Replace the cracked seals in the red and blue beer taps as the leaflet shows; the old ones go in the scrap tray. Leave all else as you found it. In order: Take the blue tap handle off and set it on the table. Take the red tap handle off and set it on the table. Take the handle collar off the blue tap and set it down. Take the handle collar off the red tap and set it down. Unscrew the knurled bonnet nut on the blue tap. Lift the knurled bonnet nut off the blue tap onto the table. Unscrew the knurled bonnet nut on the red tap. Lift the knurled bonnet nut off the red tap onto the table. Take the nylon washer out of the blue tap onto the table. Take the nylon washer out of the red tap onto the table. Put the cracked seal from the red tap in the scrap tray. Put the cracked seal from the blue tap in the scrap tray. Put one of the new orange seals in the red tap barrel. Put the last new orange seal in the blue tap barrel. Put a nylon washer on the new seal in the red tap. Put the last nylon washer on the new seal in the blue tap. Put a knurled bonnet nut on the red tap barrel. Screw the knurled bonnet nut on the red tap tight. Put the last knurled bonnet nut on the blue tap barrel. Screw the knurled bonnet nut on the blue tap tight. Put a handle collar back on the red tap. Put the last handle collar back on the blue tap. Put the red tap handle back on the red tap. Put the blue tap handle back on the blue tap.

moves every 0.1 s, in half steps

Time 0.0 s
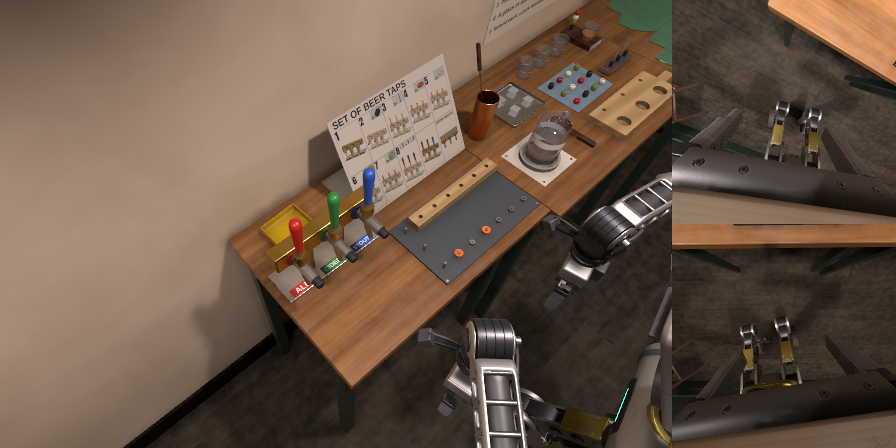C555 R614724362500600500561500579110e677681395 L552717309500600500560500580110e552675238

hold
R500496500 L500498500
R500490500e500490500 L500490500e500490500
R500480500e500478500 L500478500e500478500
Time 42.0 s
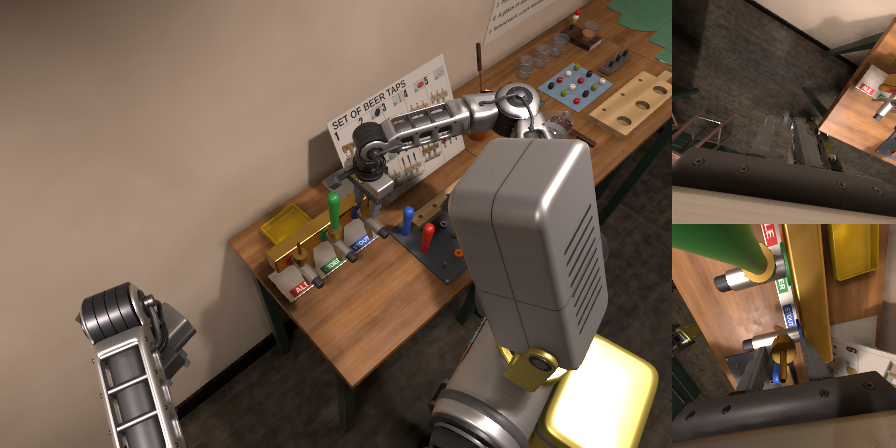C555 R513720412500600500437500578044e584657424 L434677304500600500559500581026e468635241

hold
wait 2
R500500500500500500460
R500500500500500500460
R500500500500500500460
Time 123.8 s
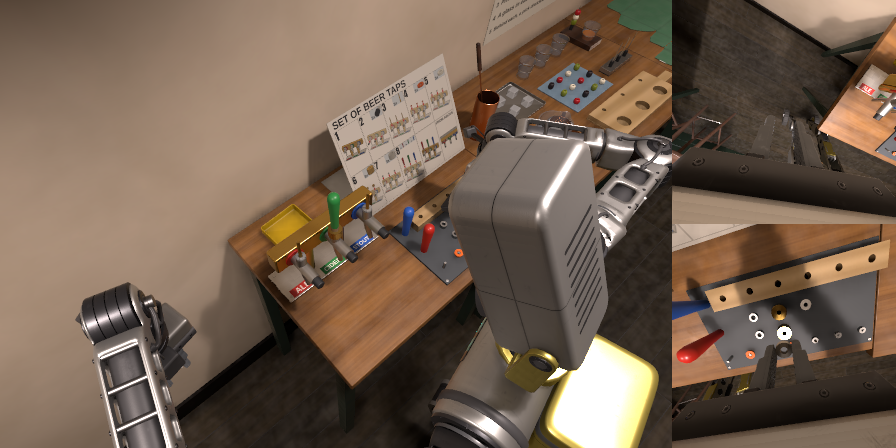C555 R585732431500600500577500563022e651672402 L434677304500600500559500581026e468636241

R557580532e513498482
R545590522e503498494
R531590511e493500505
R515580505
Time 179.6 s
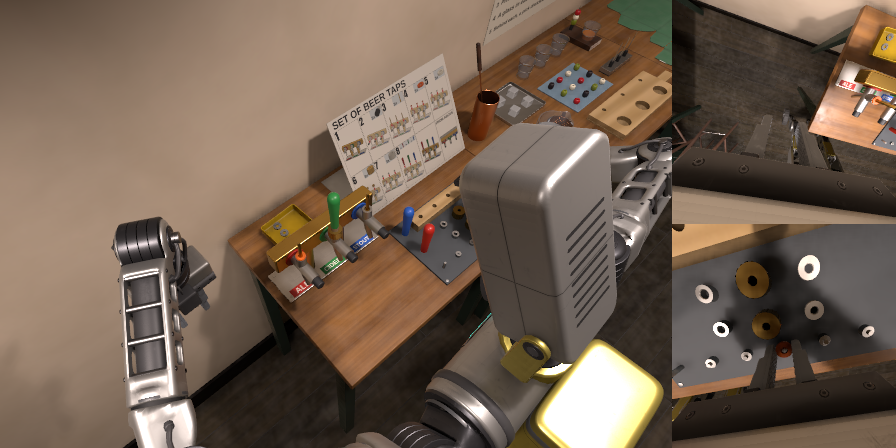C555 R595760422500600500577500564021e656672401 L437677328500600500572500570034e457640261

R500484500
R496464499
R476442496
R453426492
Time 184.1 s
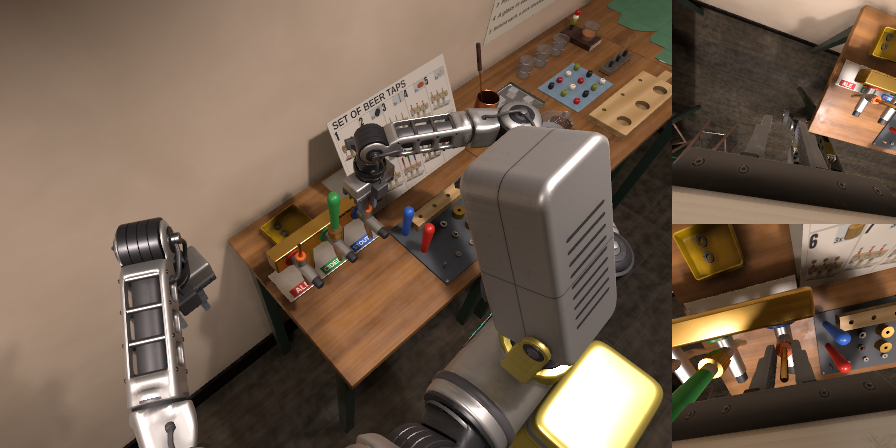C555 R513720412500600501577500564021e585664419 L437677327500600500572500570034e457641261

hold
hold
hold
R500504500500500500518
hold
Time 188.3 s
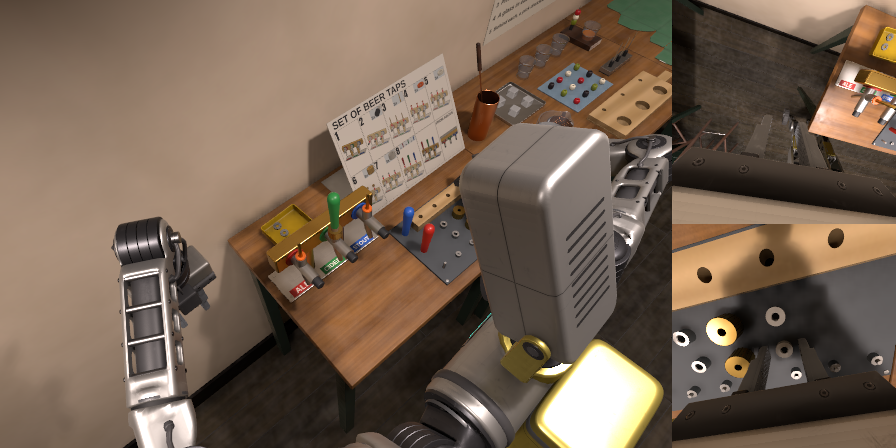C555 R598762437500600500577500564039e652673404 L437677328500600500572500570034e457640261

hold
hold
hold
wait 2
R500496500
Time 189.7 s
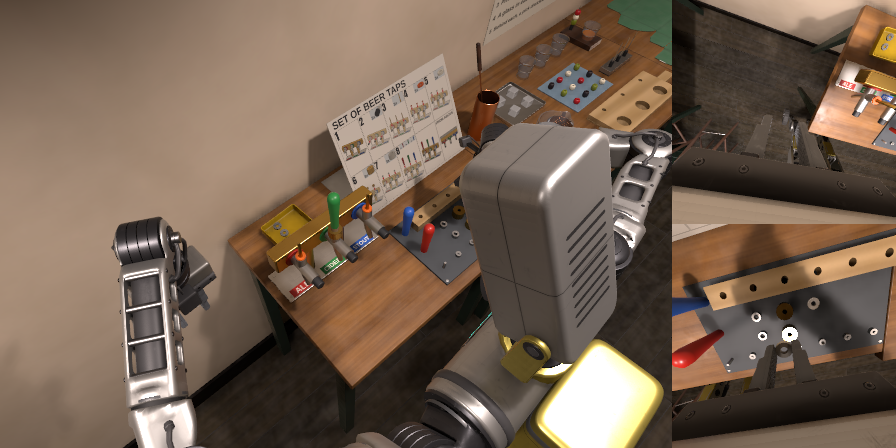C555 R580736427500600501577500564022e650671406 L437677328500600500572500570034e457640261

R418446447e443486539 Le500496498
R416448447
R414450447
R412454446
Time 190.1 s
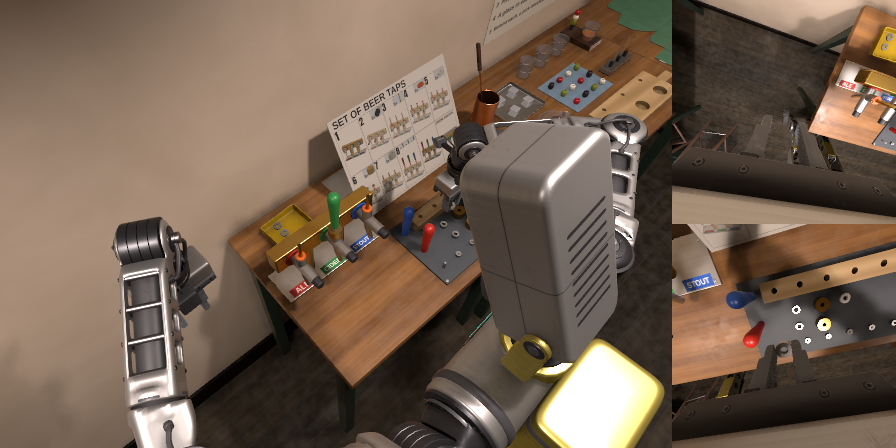C555 R562724416500600501577500564022e636668414 L437677328500600500572500570034e457640261

R412456448
R412456448e404474526
R410458448e397470519
R407460450e395470510
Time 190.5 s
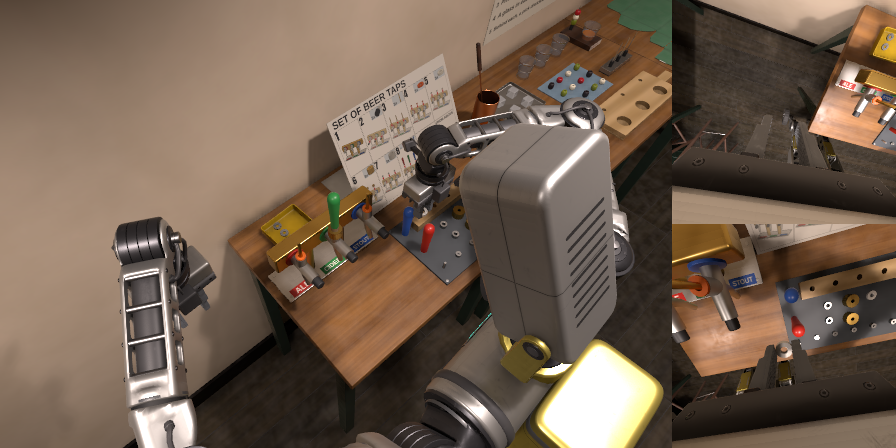C555 R545716406500600500577499564022e616664421 L437677328500600500572500570034e457640261

R407460451e396478504
R407462453e392476493
R405464453
R404466455
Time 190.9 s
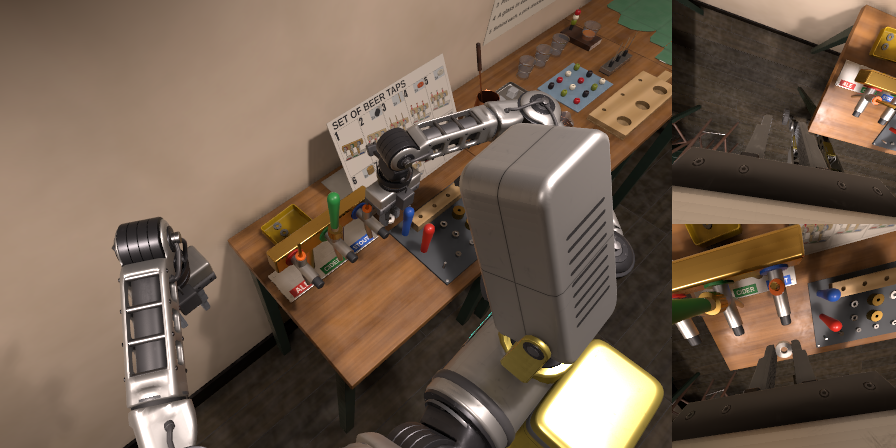C555 R522707395500600500577500564022e592658420 L437677328500600500572500570034e457640261

R402466457
R400468458
R399470460
R397472462
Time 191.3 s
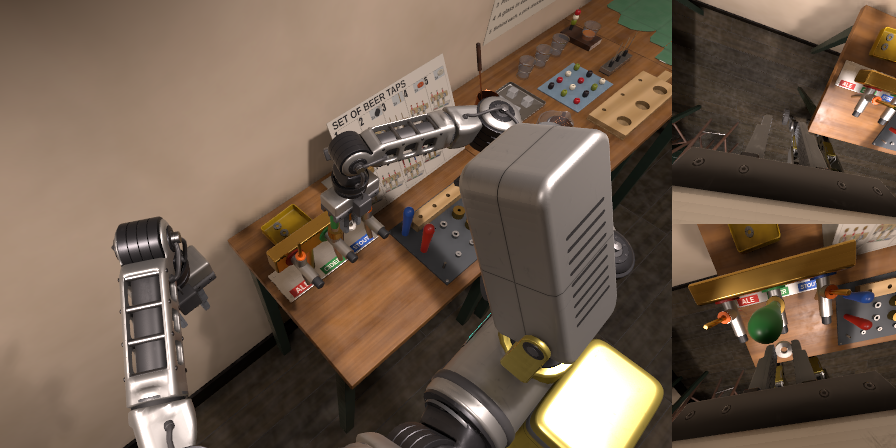C555 R503701387501600500577500564022e570654411 L437677328500600500572500570034e457640261

R394478468
R395486472
R408500480
R425514487
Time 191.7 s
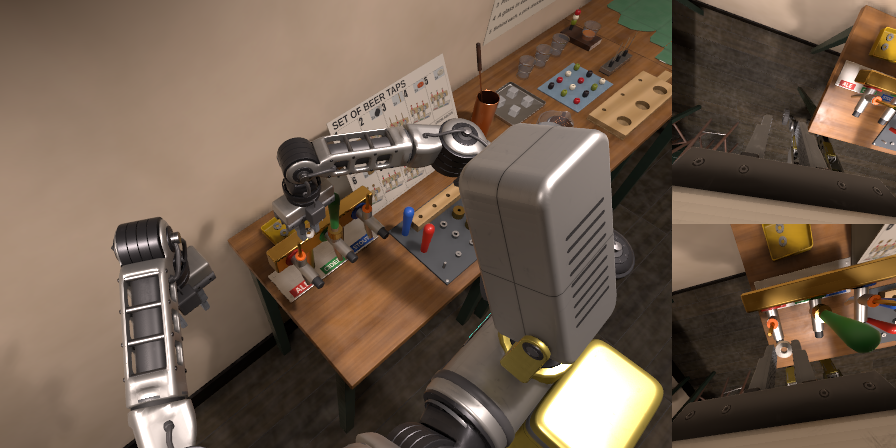C555 R479698380501600500577500564022e551653396 L437677328500600500572500570034e457640261

R454530494
R482536501
R497524506
hold
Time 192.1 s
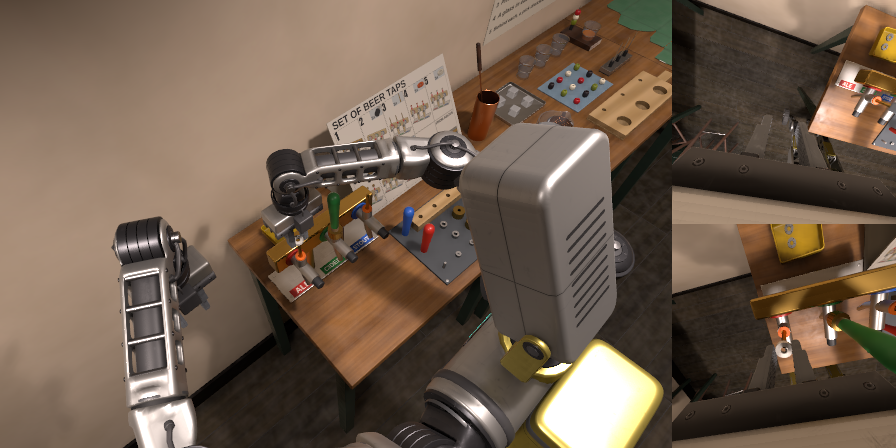C555 R475704380500600500577500564022e546656391 L437677328500600500572500570034e457640261

hold
R500500500
hold
R500502500
R502504498
R502510498
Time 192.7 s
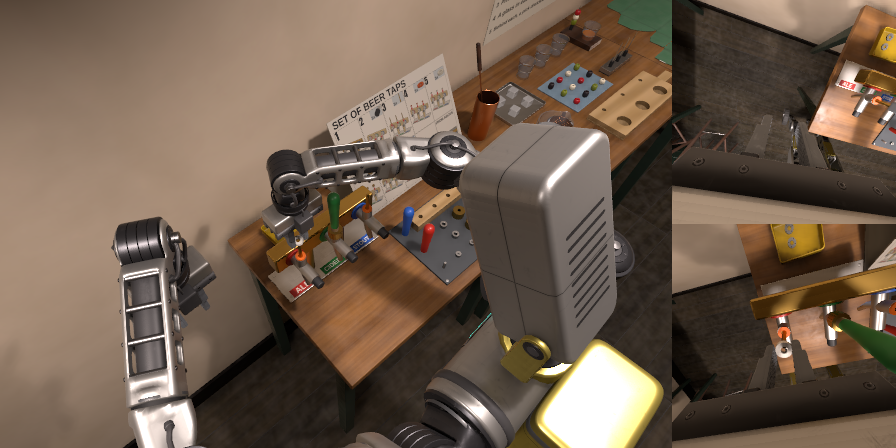C555 R475704380500600500577500564022e546656392 L437677328500600500572500570034e457640261

R500516502
R500524502
R500534500
R498544500
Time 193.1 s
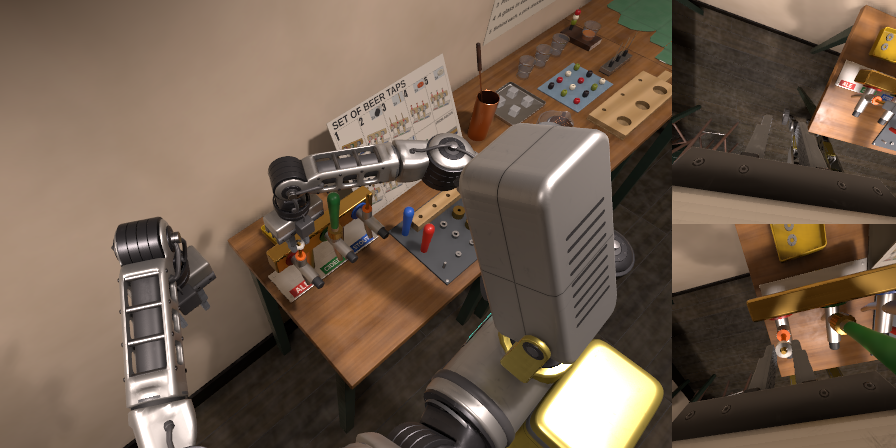C555 R476709380500600500577500564022e547659393 L437677328500600500572500570034e457640261

R498550500
R498544498
R500532500
R500522500
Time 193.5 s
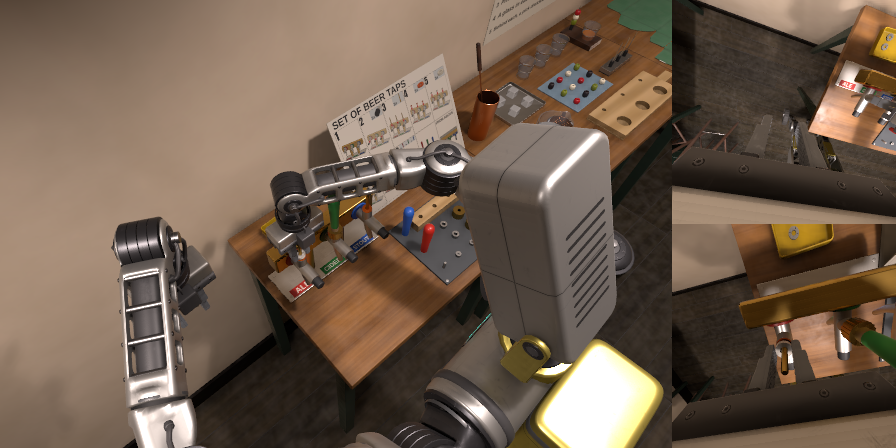C555 R475718380500600500577500564022e546664393 L437677328500600500572500570034e457640261

R500516500
R500514500
hold
R500510500
R500506500
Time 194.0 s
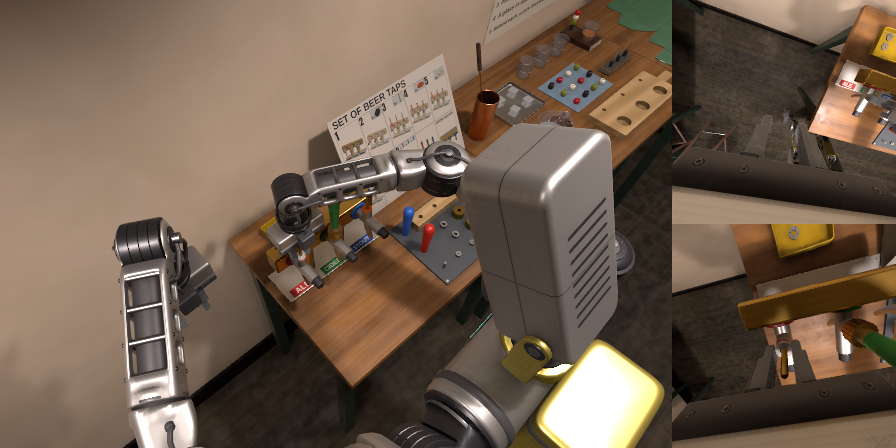C555 R475719380499600501577500564022e546664393 L437677328500600500572500570034e457640261

R500504500
hold
hold
R500504500498500498518
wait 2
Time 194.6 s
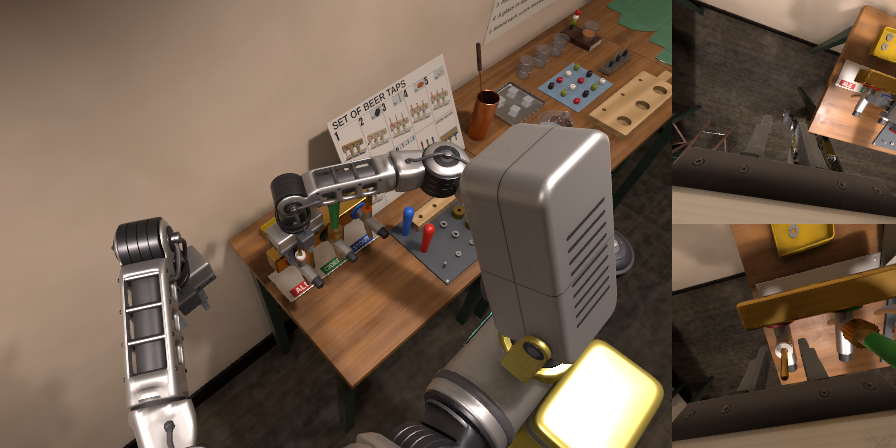C555 R475719380500600500577500564040e546664393 L437677328500600500572500570034e457640261

hold
R500492498
R500482500
R509478493
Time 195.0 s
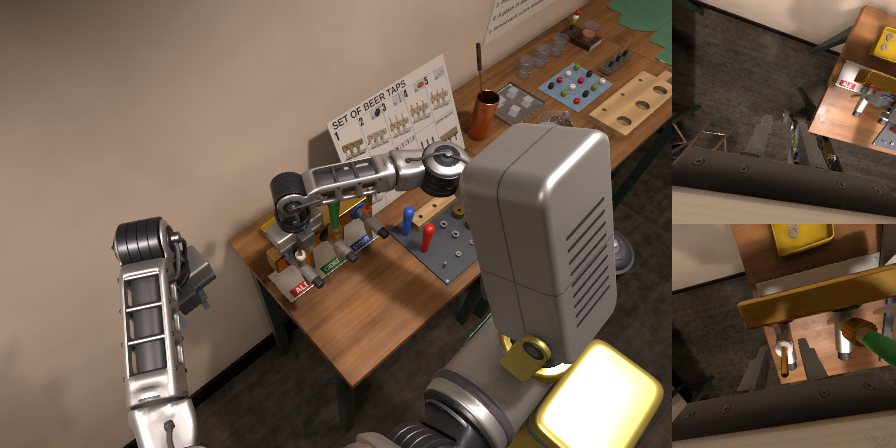C555 R475718380501600500577500564040e546663393 L437677328500600500572500570034e457640261

R528484480
R557492477
R584496482e561482559
R602500497e574484566
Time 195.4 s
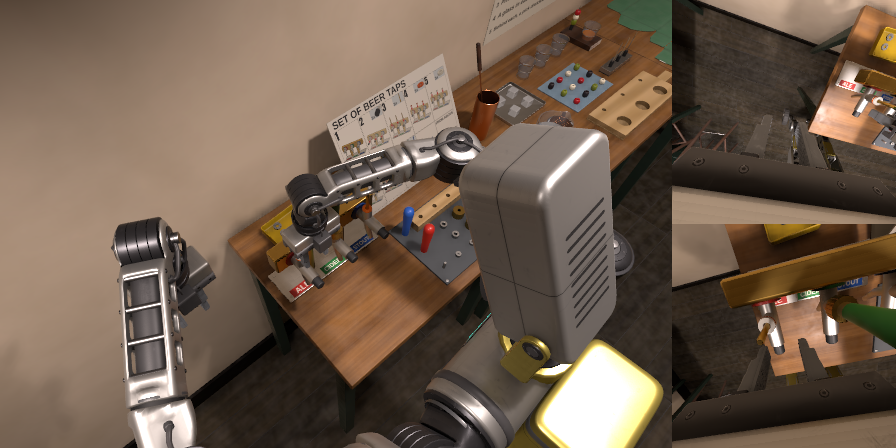C555 R484715376500600500577500564040e554661401 L437677328500600500572500570034e457640261

R607504514
R604508532500502500500
R600512546
R596514553
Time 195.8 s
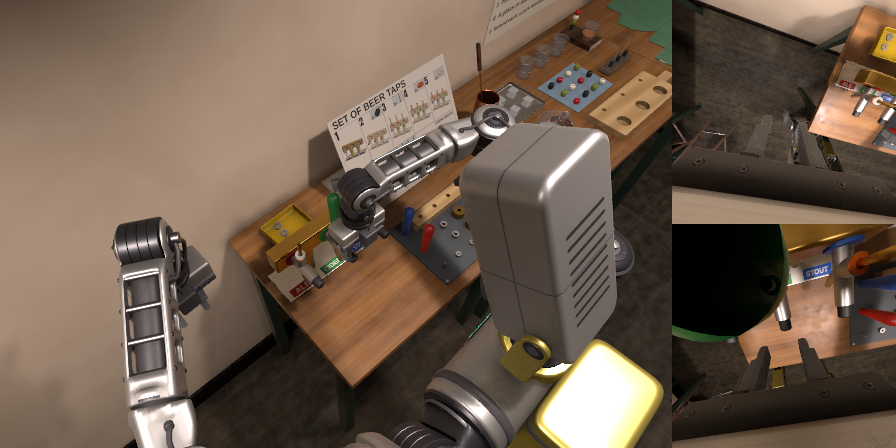C555 R509717381499600501577500564040e573660414 L437677328500600500572500570034e457640261

R591516558
R588520564
R586522566
R584522567
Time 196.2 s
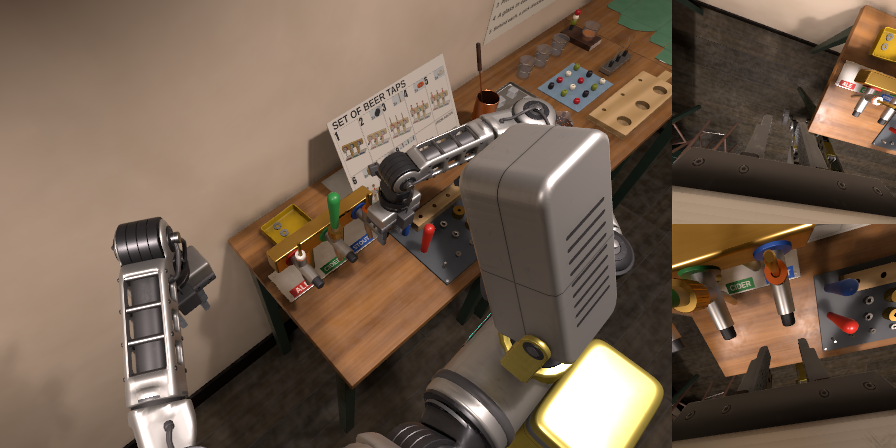C555 R528721395500600500577500564040e595663421 L437677328500600500572500570034e457640261

R581522569500502498500
R579524570e600508499
R579526570
R577528570
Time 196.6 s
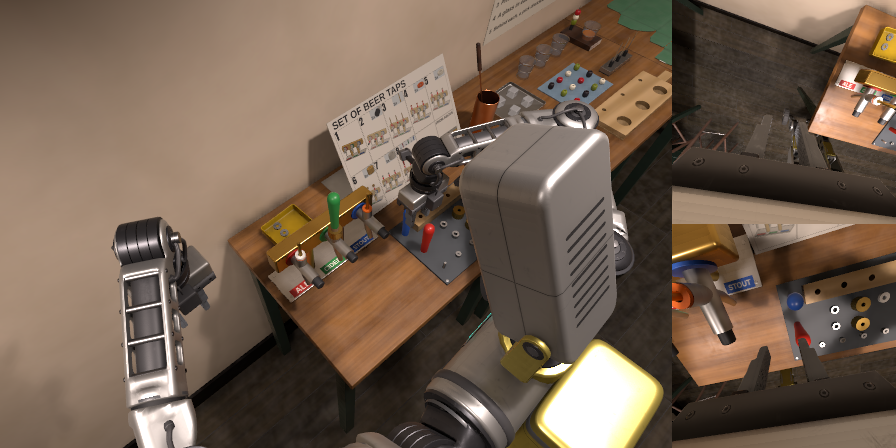C555 R543725408500600500578500563040e617666421 L437677328500600500572500570034e457640261

R577530570
R577532572500502500500
R577534570
R576536568
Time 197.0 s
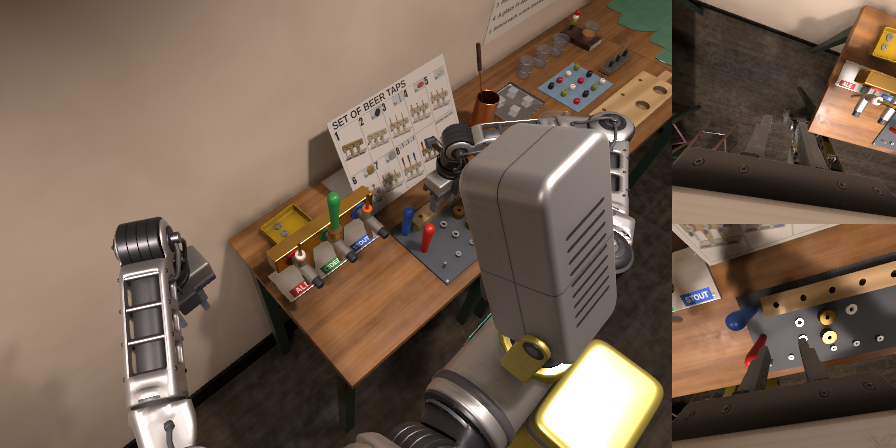C555 R562733425500600500578500562040e634670416 L437677328500600500572500570034e457640261

R576538568
R576542566
R575548562
R572556555
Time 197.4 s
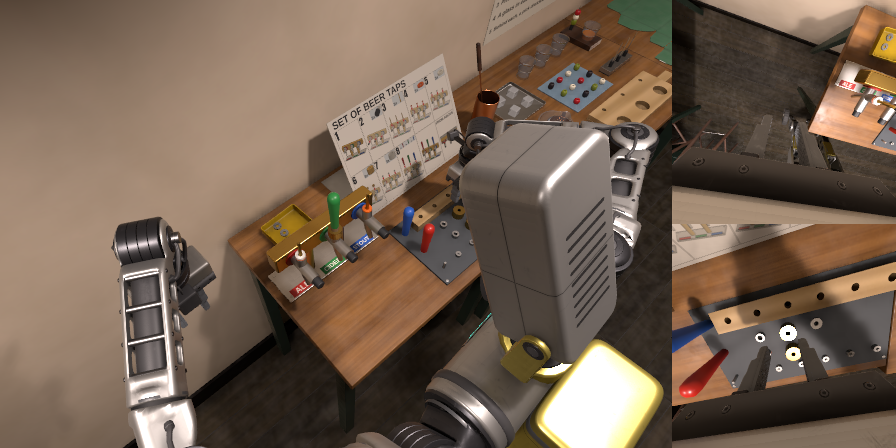C555 R579742438500600500578500562040e644672411 L437677328500600500572500570034e457640261

R566564550500502500500
R550564537
R529556519
R511538506
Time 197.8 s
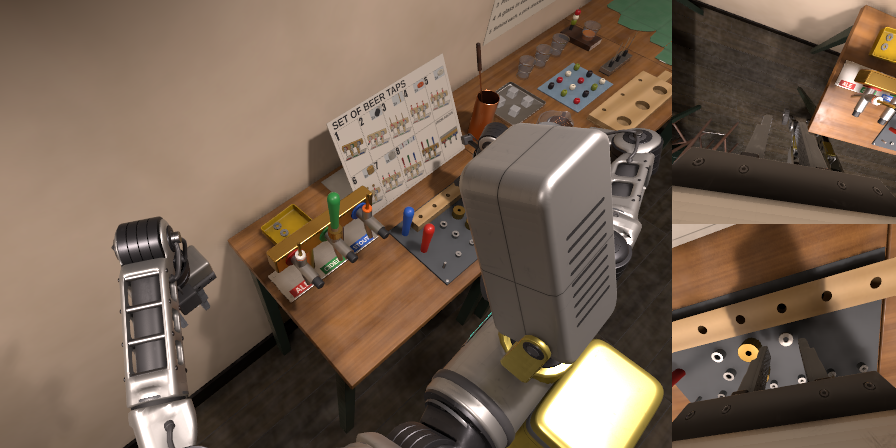C555 R590755446500600499579501562040e646674409 L437677328500600500572500570034e457640261

hold
hold
hold
R500500500
R500502500
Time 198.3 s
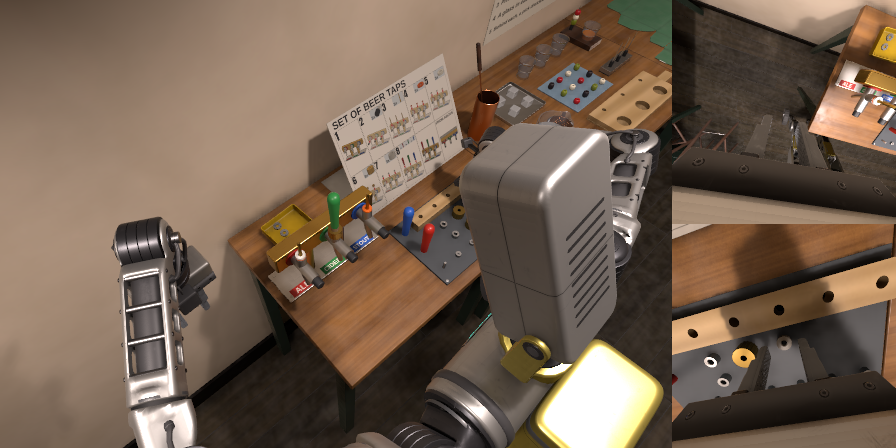C555 R590757446500600500579500562040e645674409 L437677328500600500572500570034e457640261

R500512500
R500524500
R500526500e491500507
R500518500e491496507
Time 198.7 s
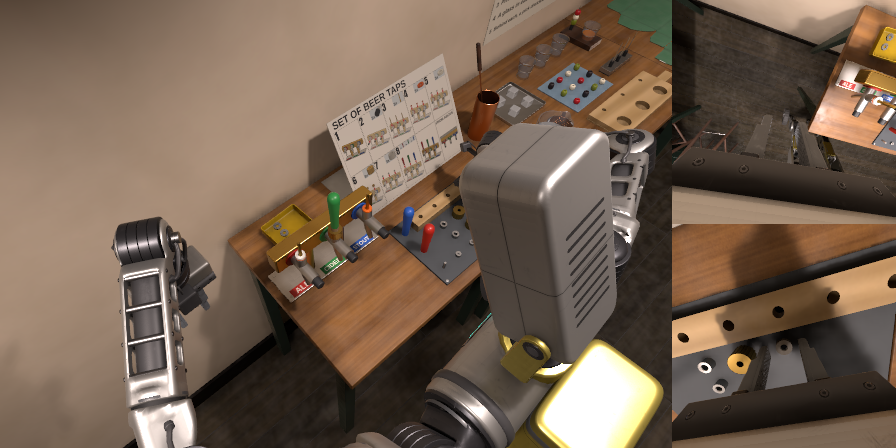C555 R590761446500600499579500562040e644675410 L437677328500600500572500570034e457640261

R498508500
hold
hold
hold
R500500500500500500460
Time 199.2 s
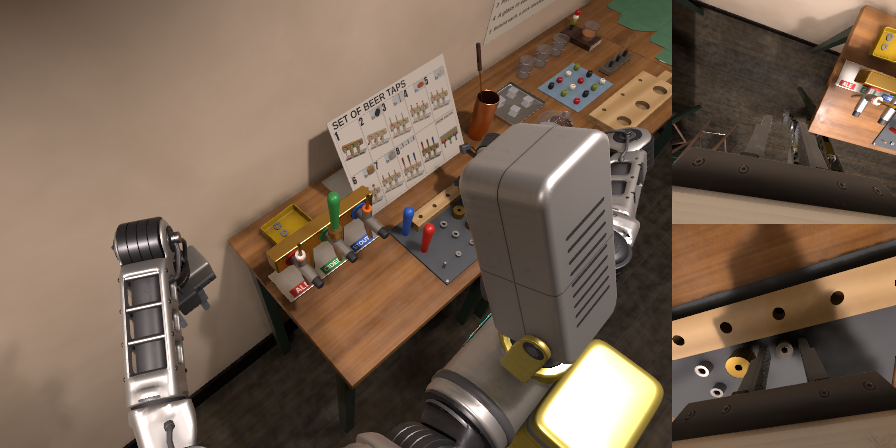C555 R590762446500600500579500562040e643674411 L437677328500600500572500570034e457640261

hold
hold
hold
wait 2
R500492500
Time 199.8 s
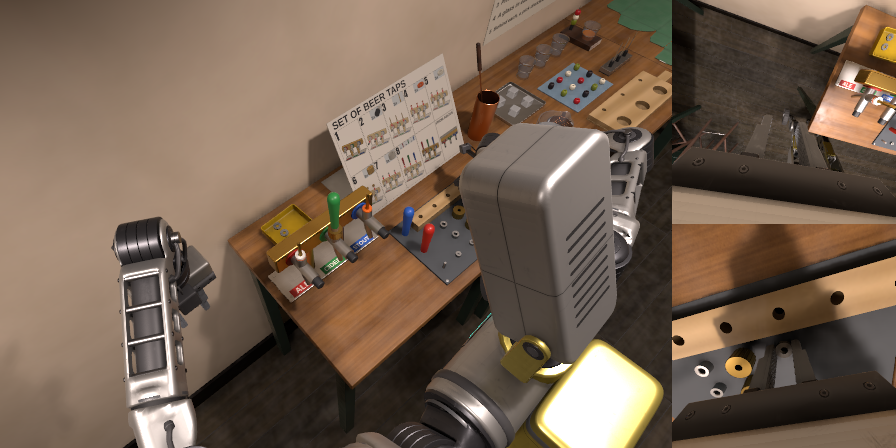C555 R590762446500600500579500562022e643674411 L437677328500600500572500570034e457640261

R500476500
R494452501
R482428497
R469412493
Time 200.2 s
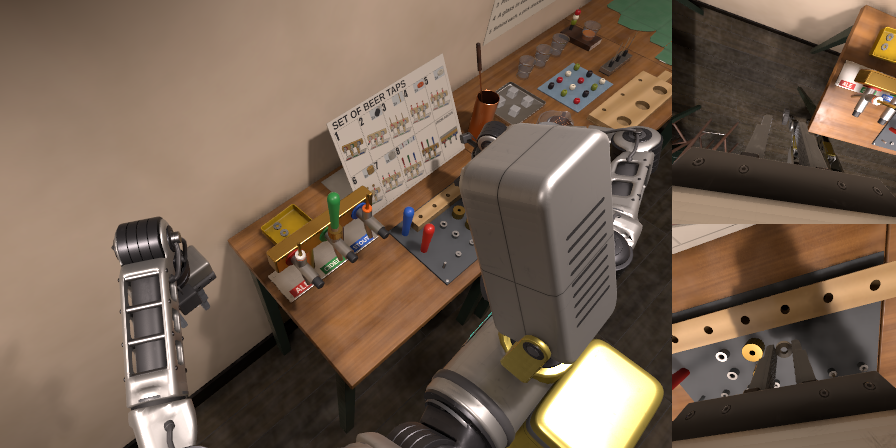C555 R588750446500600500579500562022e645673409 L437677328500600500572500570034e457640261

R454410486500498498500
R442414482
R435420477
R432426472
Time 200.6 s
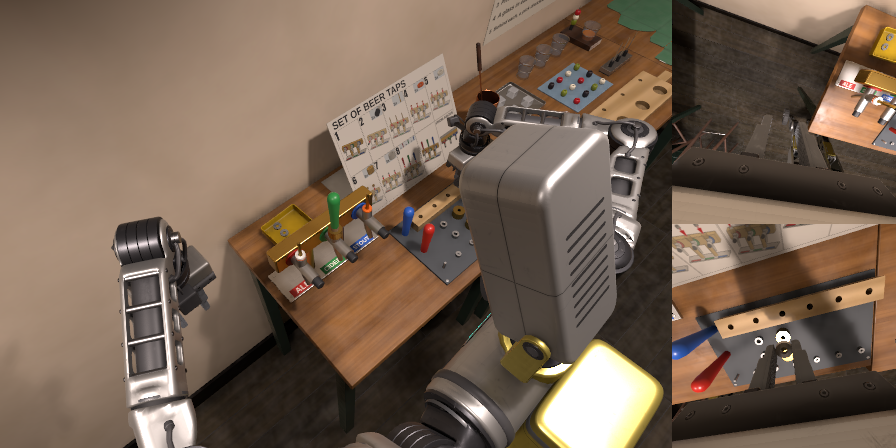C555 R575732442500600500578500562022e641670412 L437677328500600500572500570034e457640261

R428430467
R425432467
R423434464500498500500e441474522
R423438462e438468520
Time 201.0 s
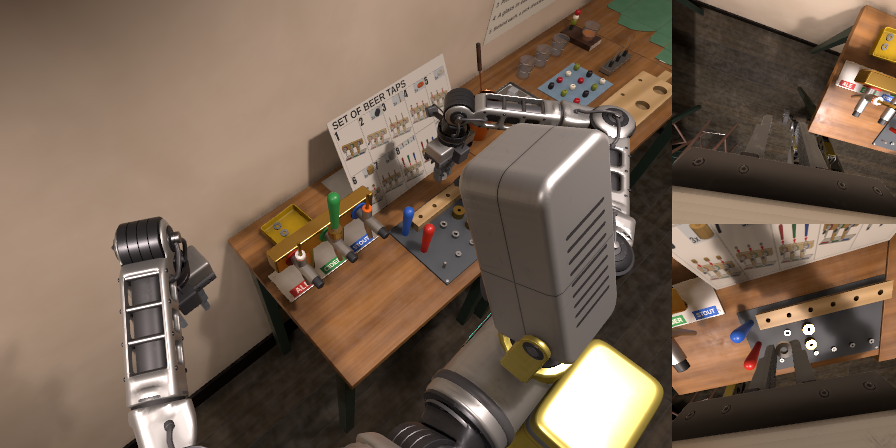C555 R559717434501600500578499563022e630666417 L437677328500600500572500570034e457640261

R422442460
R420446460
R418450459
R416452457500498502500
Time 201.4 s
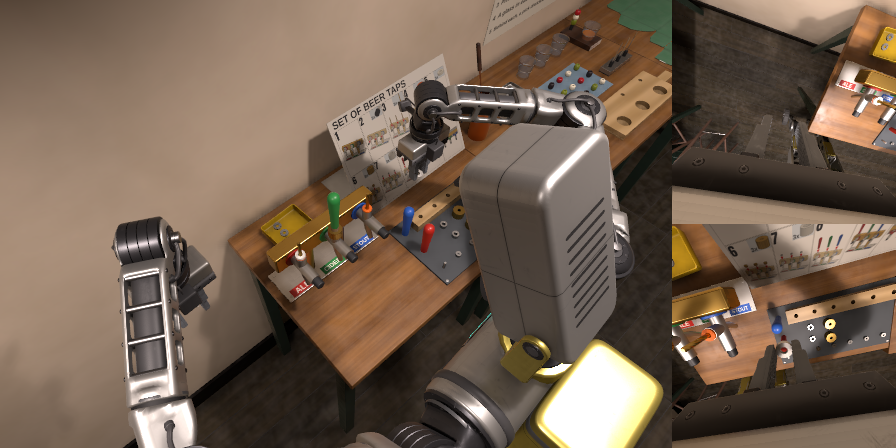C555 R541706426501600500578499563022e614660420 L437677328500600500572500570034e457640261

R412456456
R410462454500498500500
R409472454
R418486459
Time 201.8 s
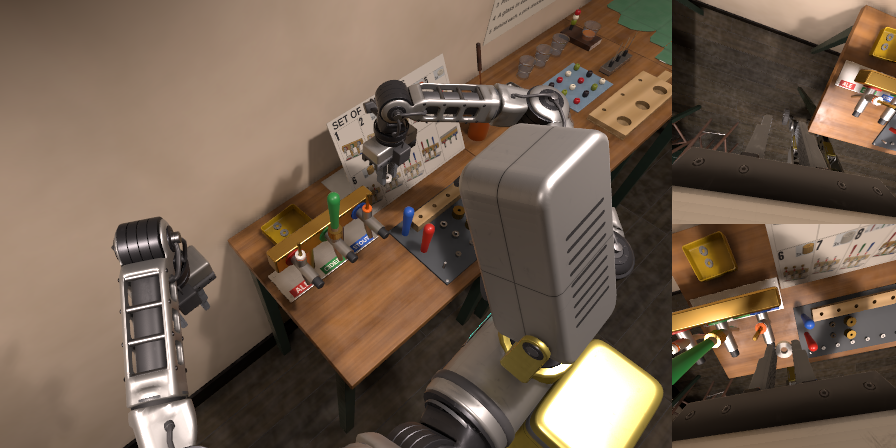C555 R522698416501600500577499564022e595655419 L437677328500600500572500570034e457640261

R432504468e436490485
R455522478
R479532490
R494530497
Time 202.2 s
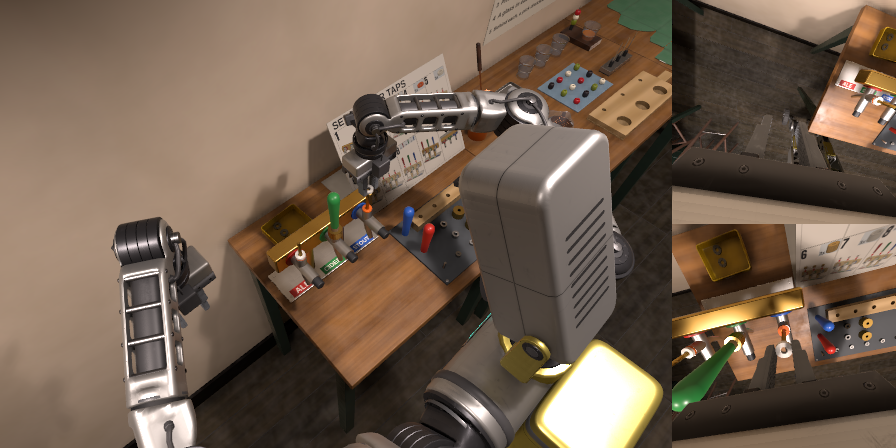C555 R514703412501600500577499564022e585655417 L437677328500600500572500570034e457640261

R500514500
hold
hold
R502502502
R502504502
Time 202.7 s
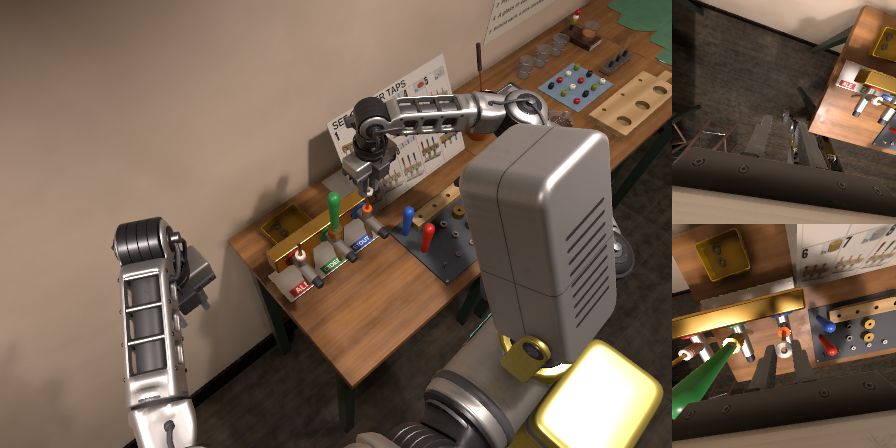C555 R514704412500600500577500564022e585656418 L437677328500600500572500570034e457640261

R500510500
R500516500
R500524500
R500532500
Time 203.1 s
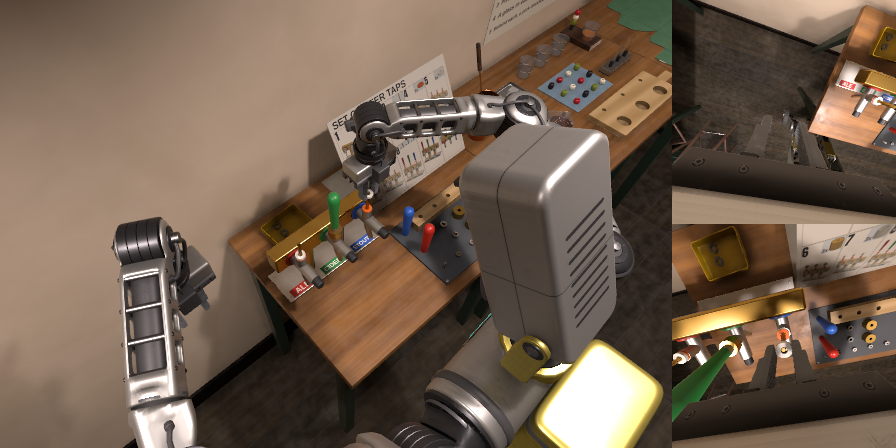C555 R514707412501600500577499564022e585657418 L437677328500600500572500570034e457640261

R500544500
R500550500
R500542500
R500532500
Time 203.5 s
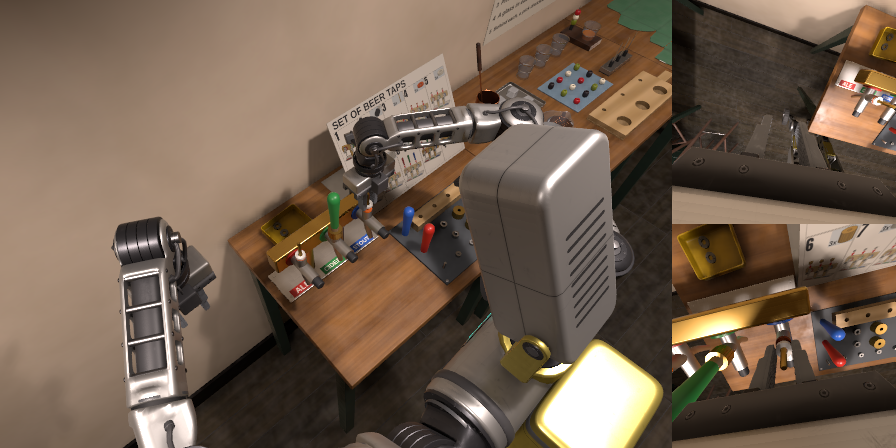C555 R514717412501600500577499564022e585662419 L437677328500600500572500570034e457640261

R500524500
R500518500
R500514500
hold
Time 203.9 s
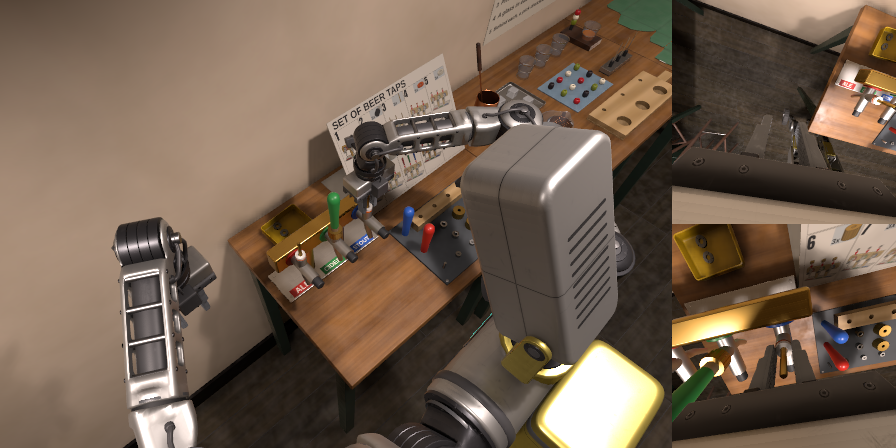C555 R514719412500600501577499564022e585663419 L437677327500600500572500570034e457640261

R500508500
R500504500
hold
hold
R500504500498498500522
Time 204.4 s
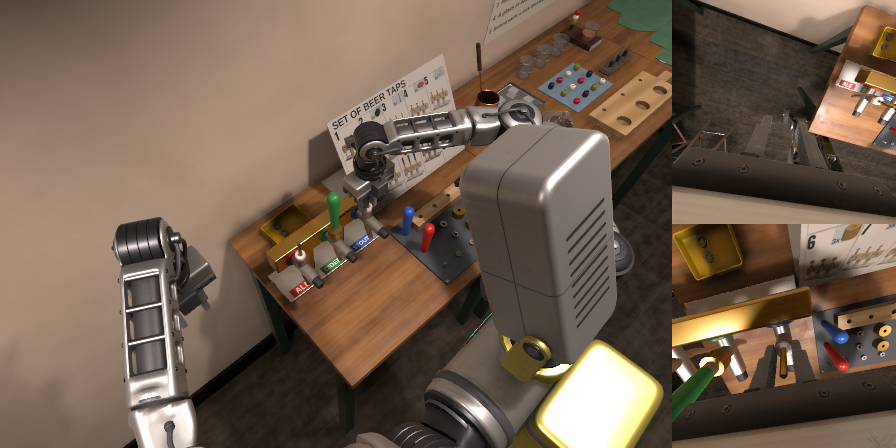C555 R514719412500600501577499564022e585663419 L437677327500600500572500570034e457640261

hold
R500502500500500500500
hold
R500496500
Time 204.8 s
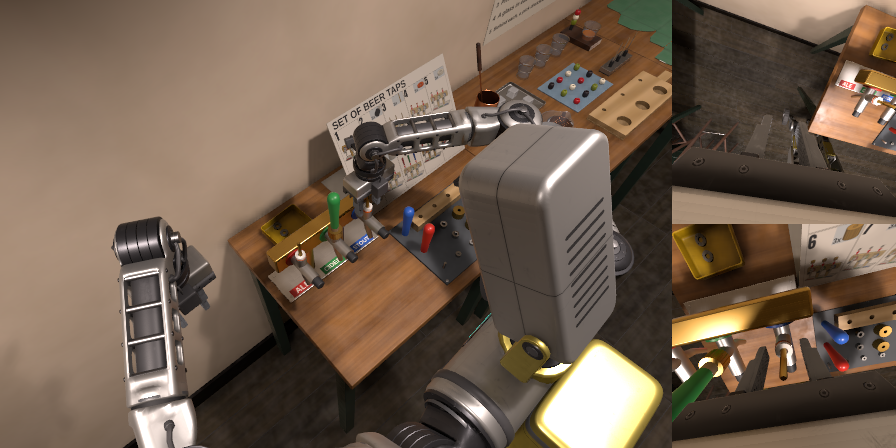C555 R514719412500600500576500564044e585663419 L437677328500600500572500570034e457640261

R500484500
R503472496
R517468485
R537474472
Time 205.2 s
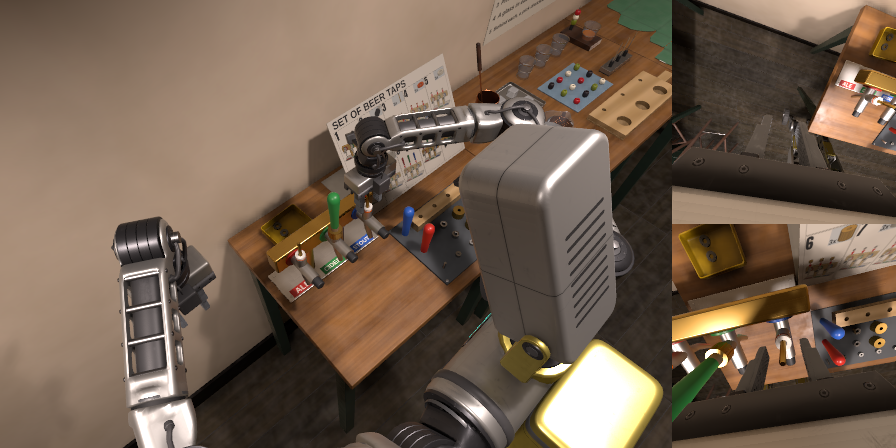C555 R515715411500600500576500564044e587661419 L437677328500600500572500570034e457640261

R567492465
R589512465e577498511
R601528477
R603538491
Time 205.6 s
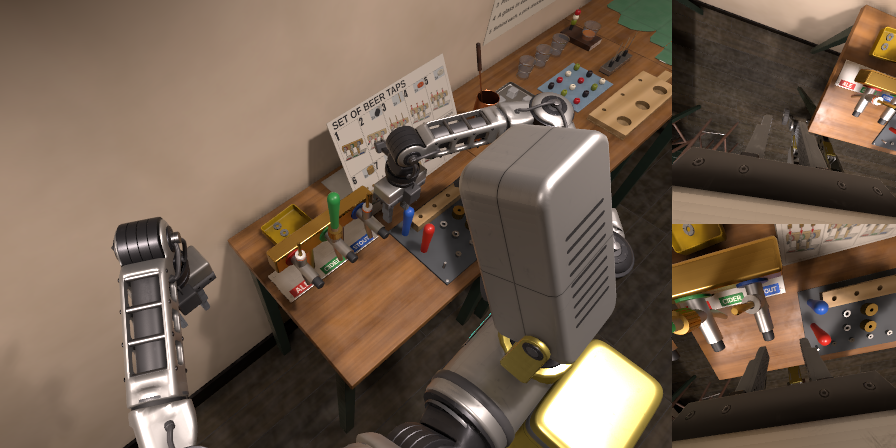C555 R532716404500600501576500564044e602661421 L437677328500600500572500570034e457641261

R602544507
R598546521
R594548530
R591548536
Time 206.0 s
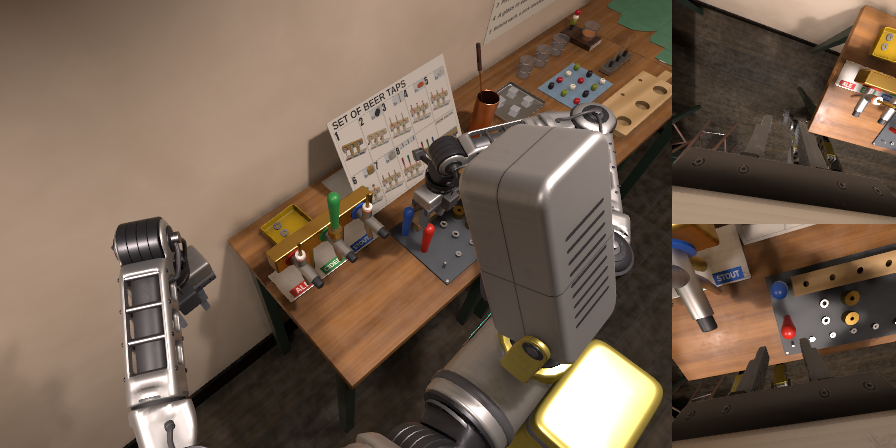C555 R554725408500600500577500564044e625667419 L437677328500600500572500570034e457640261

R588550542
R585552547
R582552553
R578554554
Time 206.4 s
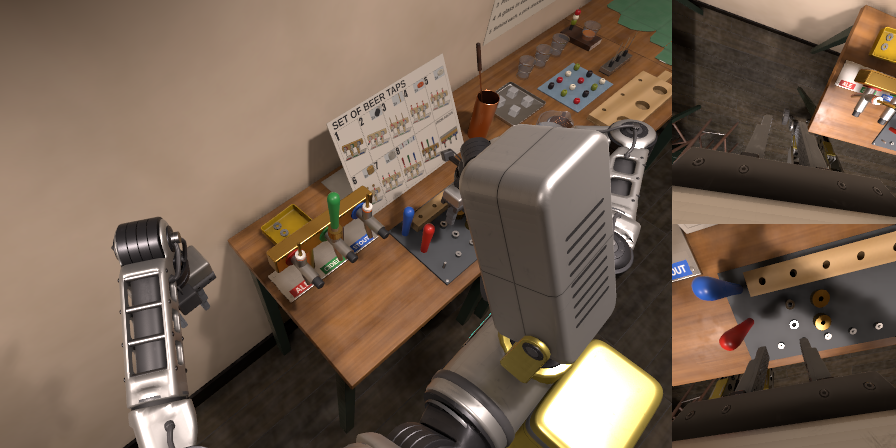C555 R572737417500600500576500565044e643671411 L437677328500600500572500570034e457640261

R572560553
R565566548
R543560532
R522546516
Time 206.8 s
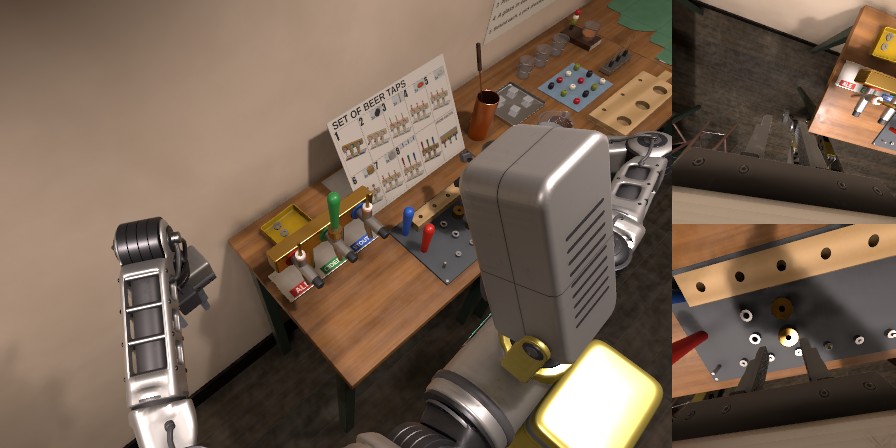C555 R585748427500600500576500564044e651672406 L437677328500600500572500570034e457640261

R507526505
R502508502
hold
hold
hold
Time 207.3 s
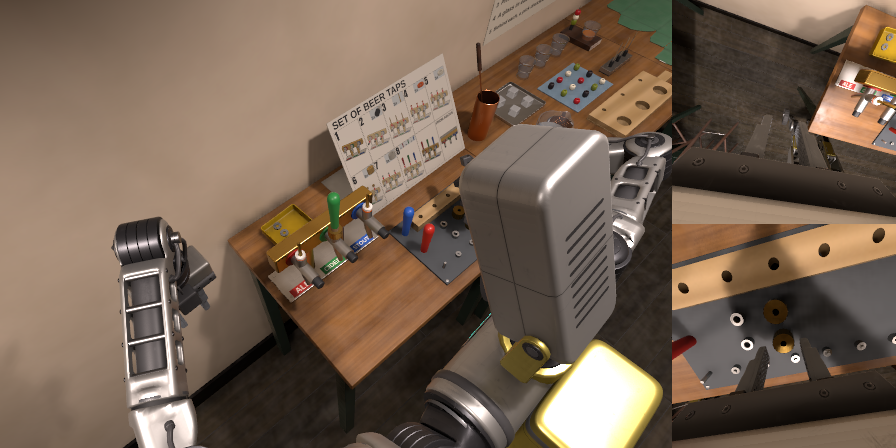C555 R587753428500600500576500564044e650673406 L437677328500600500572500570034e457640261

R498508500
R498518500
R500526500
R500526500
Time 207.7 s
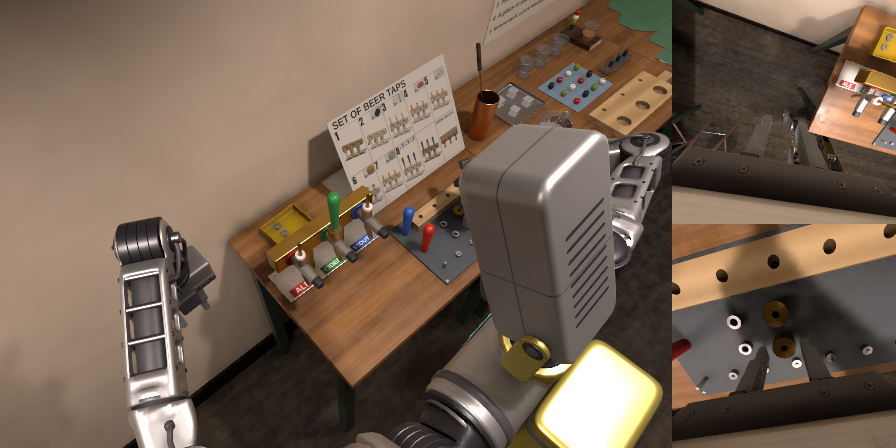C555 R586756428500600500576500564044e649673407 L437677328500600500572500570034e457640261

R500522498
R498514500
R500508500
hold
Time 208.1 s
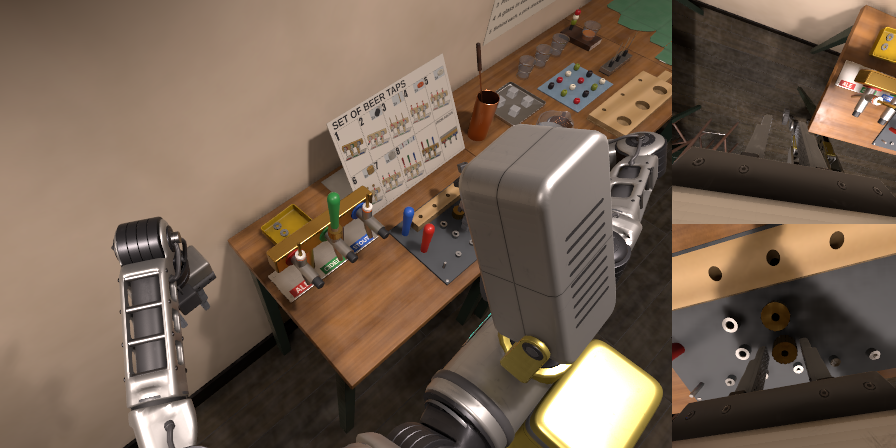C555 R586760428500600500576500564044e648674407 L437677328500600500572500570034e457640261

hold
hold
R500500500500500500460
R500500500500500500460
R500500500500500500469
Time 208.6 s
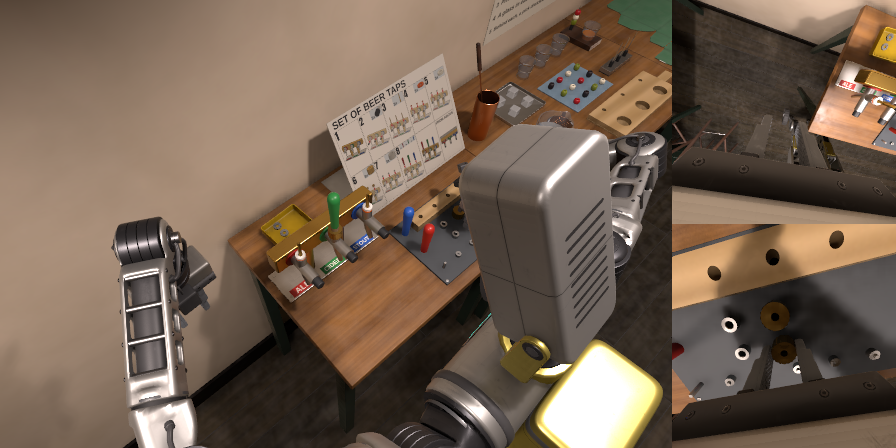C555 R586760428500600500576500564031e648674407 L437677328500600500572500570034e457640261

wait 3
R500490500
R498474500500498500500
R490454490500494500500
R472434473500488500500
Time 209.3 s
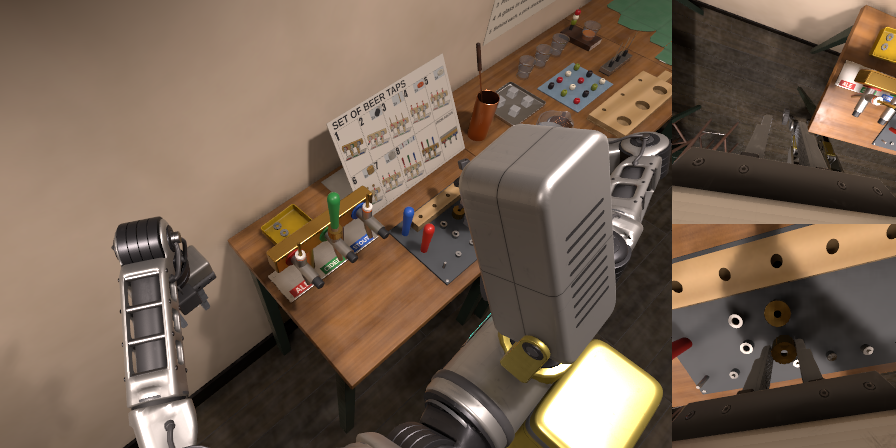C555 R586755427500600500575500566031e649673406 L437677328500600500572500570034e457640261

R455426456500482500500e488486512
R440428445498480500500e472486522
R431434441500480500500e454488531
R427440441500480500500e441490537
